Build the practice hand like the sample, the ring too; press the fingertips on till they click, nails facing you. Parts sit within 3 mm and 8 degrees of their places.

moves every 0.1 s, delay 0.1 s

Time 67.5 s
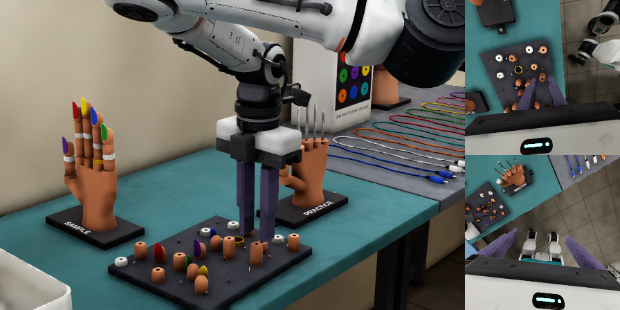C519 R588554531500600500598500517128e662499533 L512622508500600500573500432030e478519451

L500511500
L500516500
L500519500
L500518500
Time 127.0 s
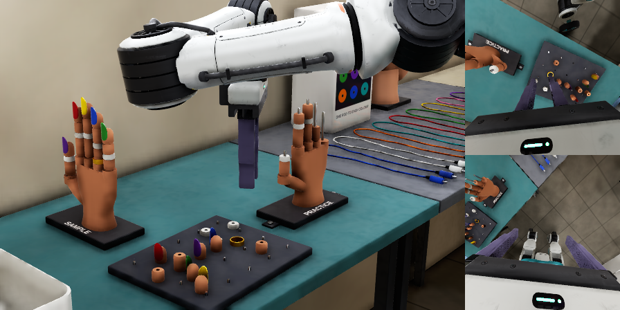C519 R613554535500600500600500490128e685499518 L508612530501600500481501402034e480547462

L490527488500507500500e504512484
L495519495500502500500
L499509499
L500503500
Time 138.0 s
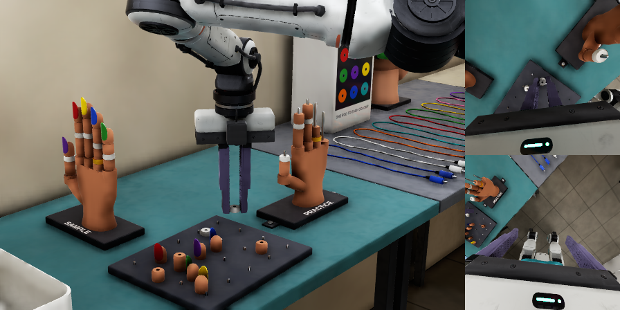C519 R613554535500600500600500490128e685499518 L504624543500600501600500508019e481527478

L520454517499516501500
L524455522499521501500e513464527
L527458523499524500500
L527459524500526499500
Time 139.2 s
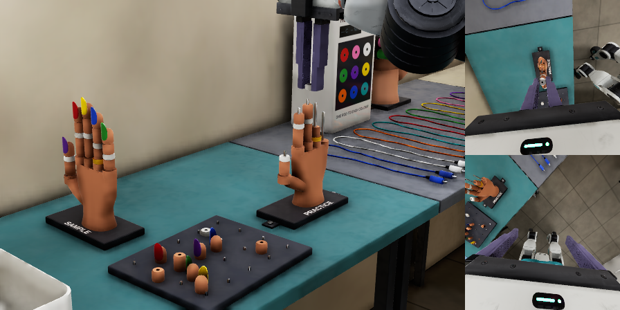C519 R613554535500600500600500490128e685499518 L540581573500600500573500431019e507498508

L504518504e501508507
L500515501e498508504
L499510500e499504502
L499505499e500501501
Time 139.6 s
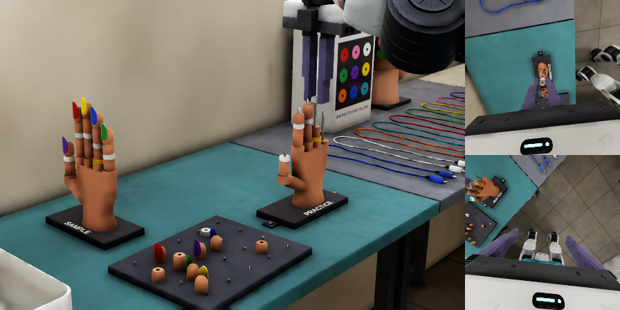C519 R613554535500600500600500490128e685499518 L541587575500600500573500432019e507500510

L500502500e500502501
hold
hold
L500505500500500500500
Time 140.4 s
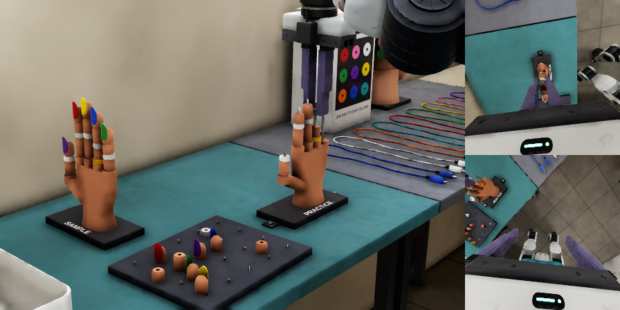C519 R613554535500600500600500490128e685499518 L541593574500600500573500432019e507502511

L500514500500500500511
hold
hold
hold
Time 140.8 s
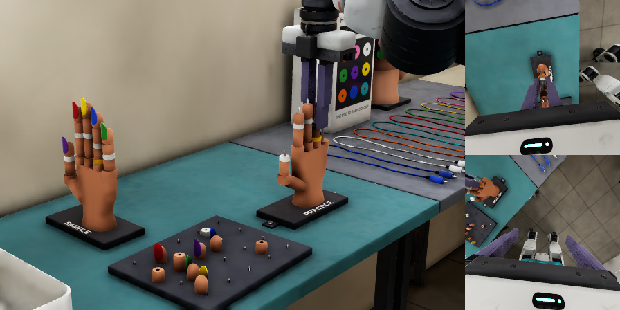C519 R613554535500600500600500490128e685499518 L541598574500600500573500432019e508504512

hold
hold
hold
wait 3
L500493500
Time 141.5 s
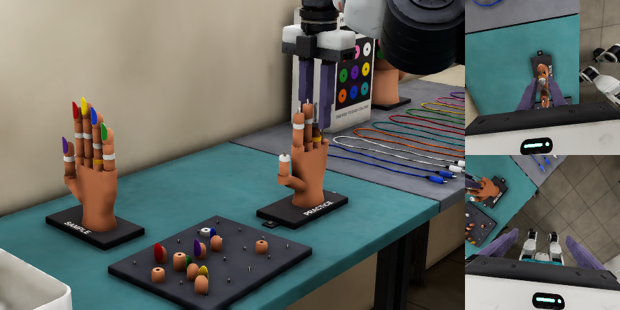C519 R613554535500600500600500490128e685499518 L541598574500600500573500432030e507504512

L500484500
L500472500
L498464498
L492469490
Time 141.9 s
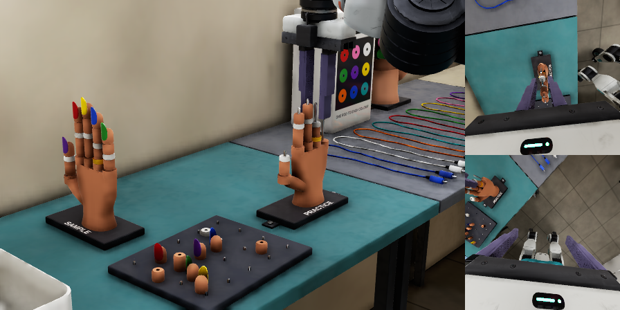C519 R613554535500600500600500490128e685499518 L541591574500600500573500432030e507501511

L485482481500499500500e482498479
L476496471500497500500e473506472
L470507463499495500500e468513465
L468515459499493500500e467521461
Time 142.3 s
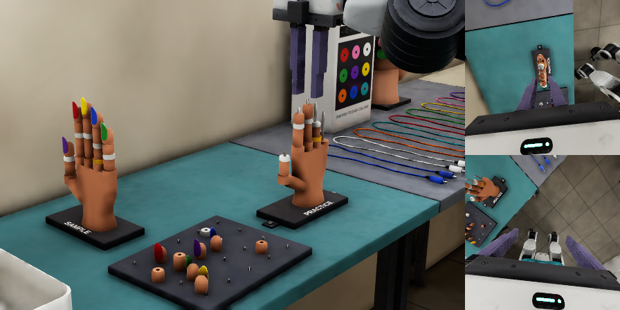C519 R613554535500600500600500490128e685499518 L534582567500600501574500433030e500500501

L468519459499491501500e468529459
L468520460499490501500e470538457
L467521460499490500500
L470520463499491500500
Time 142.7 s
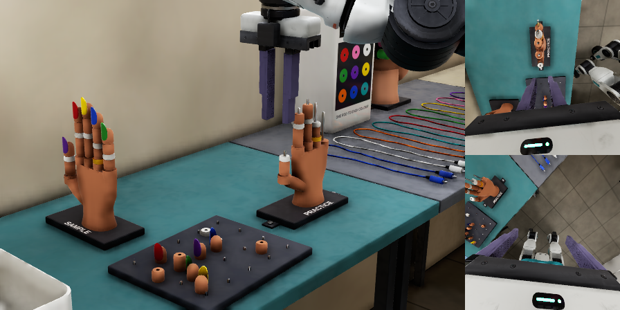C519 R613554535500600500600500490128e685499518 L520590549500600501582500443030e485513483

L474519466499491501500e490584463
L473519465499490501500e502583464
L469521462499489501500e509563459
L466522458499489501500e511538454
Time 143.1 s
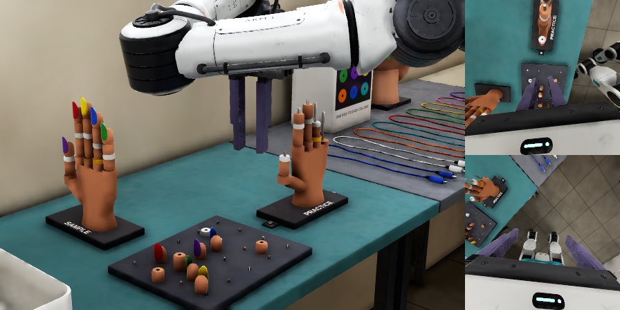C519 R613554535500600500600500490128e685499518 L508598535501600501589499455030e480548466

L465521457498490501500e510519451
L465521458498490501500e511509452
L466521460499491501500e514509455
L469524463499493501500
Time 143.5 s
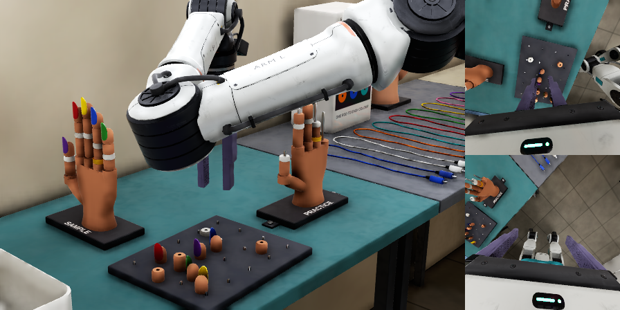C519 R613554535500600500600500490128e685499518 L494608517501600501595499469030e485560445

L473528468499495501500
L482527478499497501500e515512479
L491522489e510511490
L497513497
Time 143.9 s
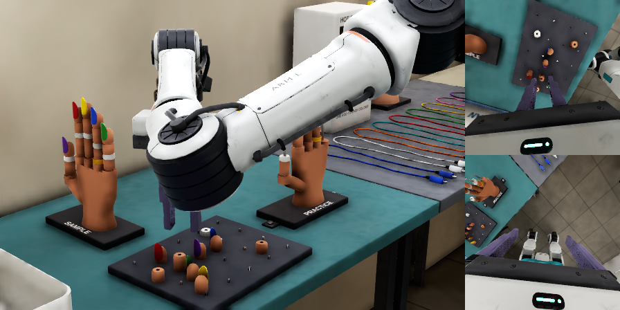C519 R613554535500600500600500490128e685499518 L483619504501600500597499477030e492566431

L499505500
hold
L500500500
hold
L500503500
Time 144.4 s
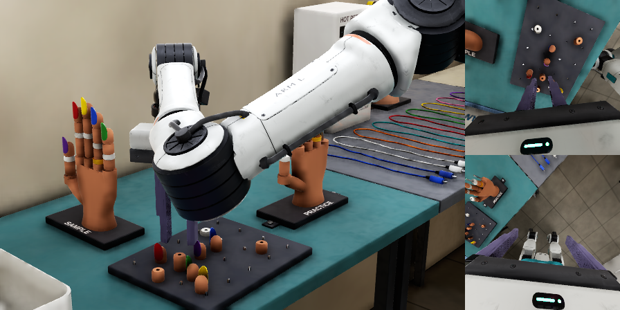C519 R613554535500600500600500490128e685499518 L482622503500600500597500477030e493567430

L500508500
L500514500
L500519500
L500519500
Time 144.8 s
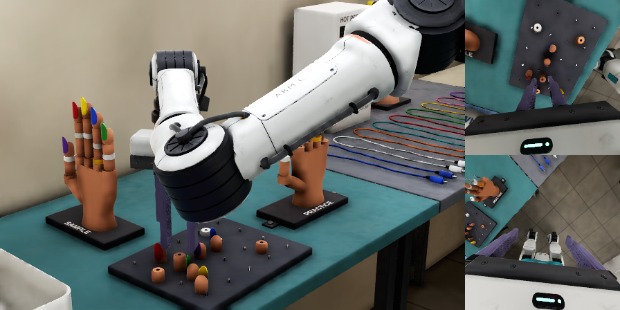C519 R613554535500600500600500490128e685499518 L482626503500600499597500477030e494568430

L500515500
L500509500
L500504500
hold
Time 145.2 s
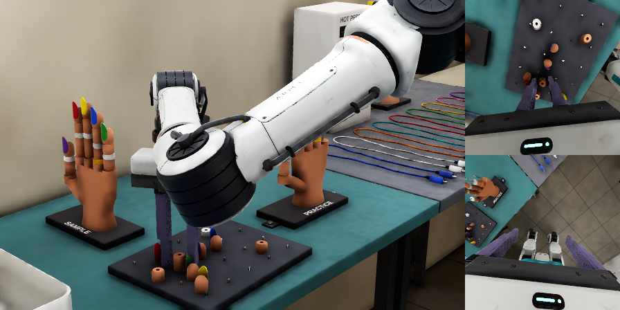C519 R613554535500600500600500490128e685499518 L482632503500600499597500477030e495569429

L500500500501499500470
hold
L500500500500500500500
hold
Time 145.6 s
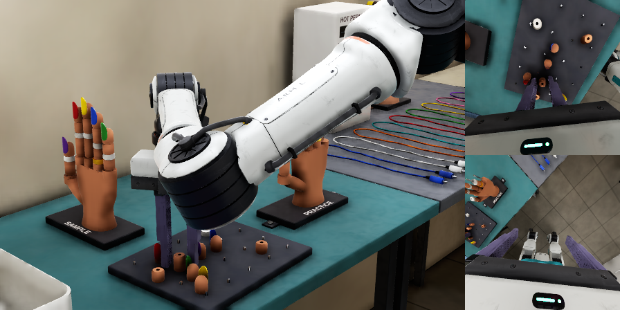C519 R613554535500600500600500490128e685499518 L482633503500600500598500478030e495569429

hold
hold
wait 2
L500493500
L500484500
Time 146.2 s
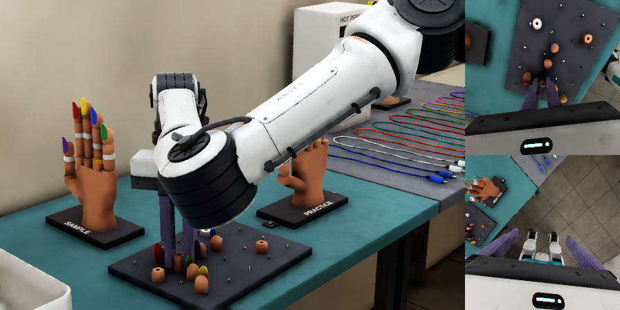C519 R613554535500600500600500490128e685499518 L482633503500600500597500478018e495569429

L500472500
L501462502
L507456508499501500500
L513456516499503500500
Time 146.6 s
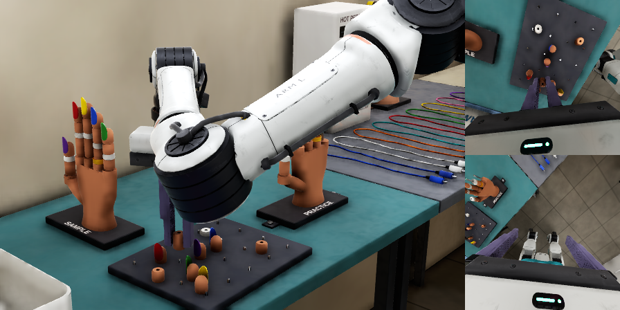C519 R613554535500600500600500490128e685499518 L482621503500600501597500478018e493567430

L520463525500505500500
L526472532500506500500
L529478537500507500500e479469538
L530481539500508499500e480461539
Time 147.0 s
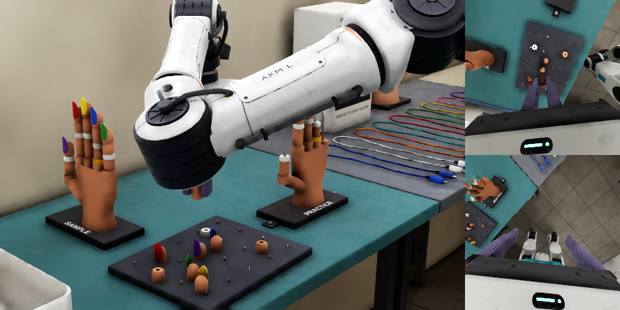C519 R613554535500600500600500490128e685499518 L491605513500600500596500471018e486561442

L532483539500509499500
L532482539501510499500
L531481539501510499500
L530482538501510499500
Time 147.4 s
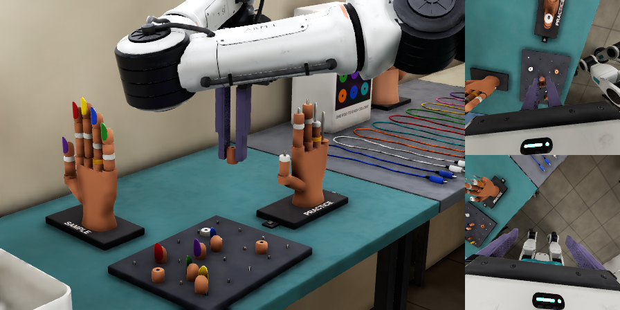C519 R613554535500600500600500490128e685499518 L504597530499600499591500459018e479544461

L530482539501510499500
L531482539501510499500
L531482539501510500500
L531482539501509500500
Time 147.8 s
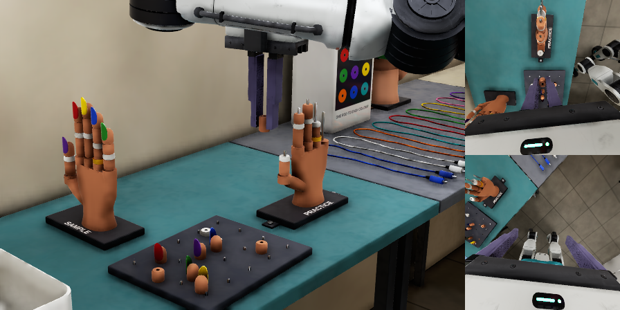C519 R613554535500600500600500490128e685499518 L518589546500600499584500445018e482524480

L531481540501508499500
L530482539501508499500
L529486537501507499500
L527490533501505500500
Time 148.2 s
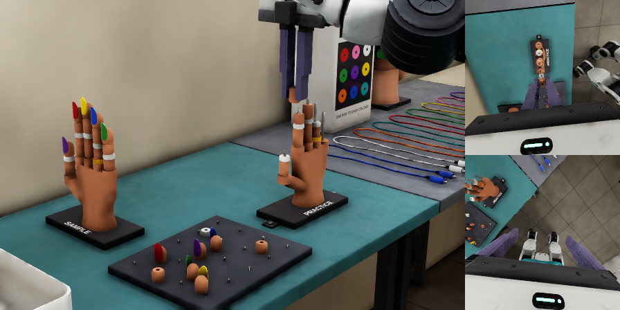C519 R613554535500600500600500490128e685499518 L531581563500600499576500435018e494509498

L520500525
L512509516
L505515508e508497507
L501517503e504497503
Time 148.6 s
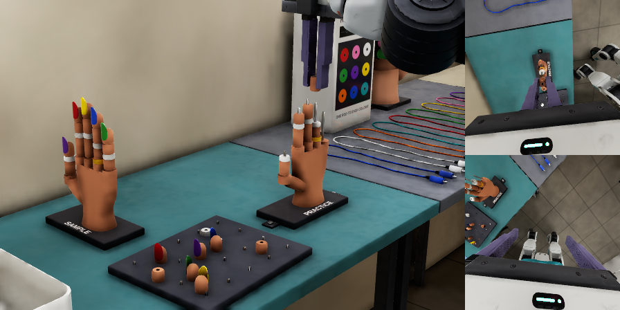C519 R613554535500600500600500490128e685499518 L541580574499600500573500432018e504505509

L500513500
L500509499
L500505500
L500502500
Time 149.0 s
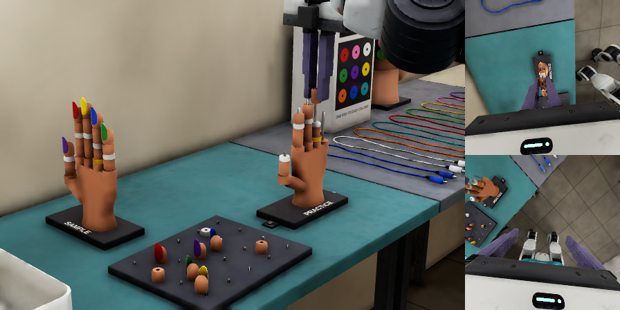C519 R613554535500600500600500490128e685499518 L541586574500600500573501432018e505504510

hold
hold
L500508500
L500515500
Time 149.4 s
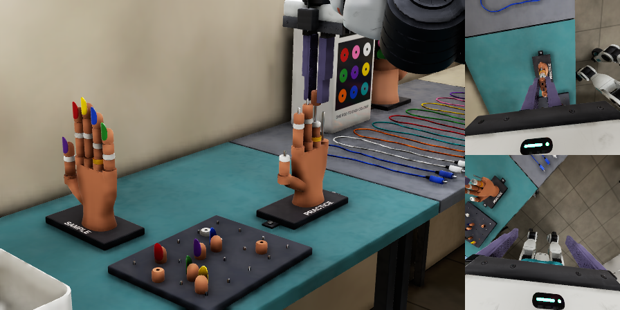C519 R613554535500600500600500490128e685499518 L541587574500600500573500432018e505505510

L500519500
L500517500500500500512
L500511500
hold
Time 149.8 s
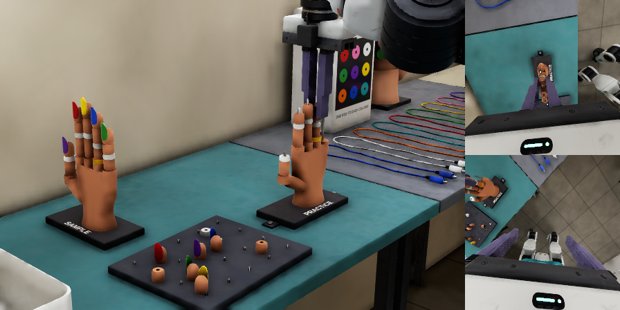C519 R613554535500600500600500490128e685499518 L541594574500600500573500432018e505507511

hold
hold
hold
L500492500
L500483500
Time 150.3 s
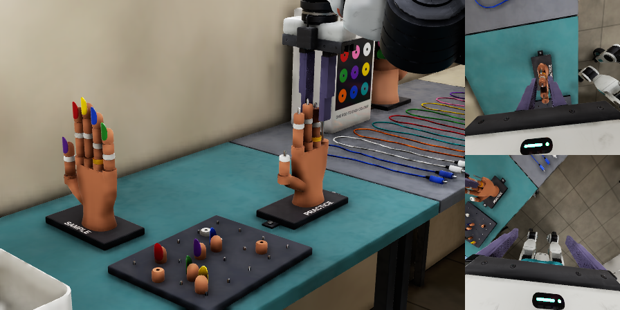C519 R613554535500600500600500490128e685499518 L541594574500600500573500432030e505507511

L500471499
L499464497
L495470489
L490483479
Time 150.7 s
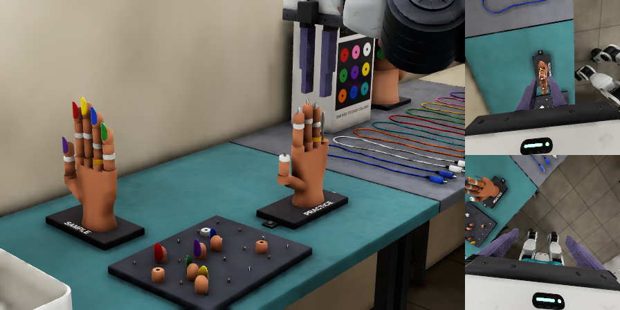C519 R613554535500600500600500490128e685499518 L540581573500600501573501432030e505503509

L484499467
L480512459
L480523456
L481529458
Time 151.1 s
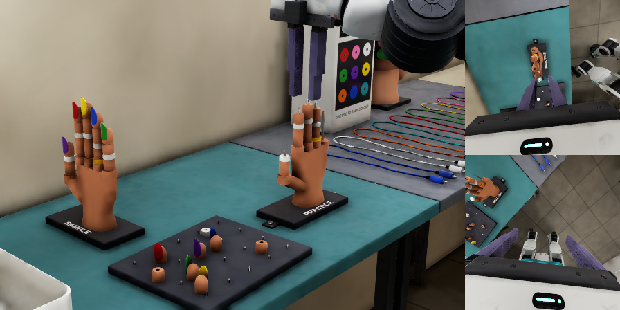C519 R613554535500600500600500490128e685499518 L533582558500600501573501432030e495504497

L481532459
L481533459
L482533459
L482533460
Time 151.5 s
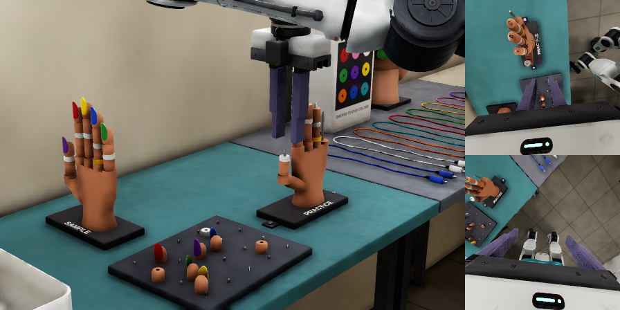C519 R613554535500600500600500490128e685499518 L525596541500600501573501432030e483520481

L482533460e496570454
L482534461
L484536465
L488536473
